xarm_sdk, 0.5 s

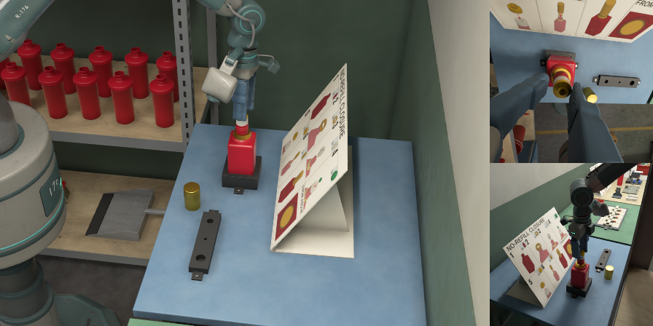R 615 111 1012, -4 -14 -99, -30 -94 14, 36. Base. Camera 635 -1204 1955, -1 77 -64, 100 1 0
arm.set_servo_cartesian([615.2, 111.4, 1012.0, 171.8, 0.0, -17.8])
arm.set_gripper_position(343)
base.move(0.0, 0.0, 0.0)

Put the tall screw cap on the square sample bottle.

arm.set_servo_cartesian([586.6, 84.3, 1058.9, 172.9, -0.2, -17.8])
arm.set_gripper_position(526)
base.move(-0.2, 0.0, 0.0)
